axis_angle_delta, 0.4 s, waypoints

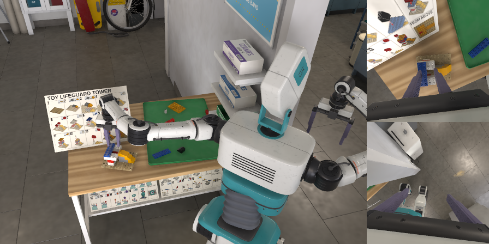R 330 -174 303, 0 0 -100, 0 -100 0, 128. L -74 714 102, -1 0 -100, 47 -88 0, 40. Base. Camera -912 -221 1246, 65 41 -64, 54 -84 2

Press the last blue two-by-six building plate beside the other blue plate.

right position: 0.0 0.0 0.0
left position: 11.2 -10.1 -1.2; rotation: -0.12 0.12 0.99 22.6; gripper: 10.7
base: 0.0 0.0 0.0
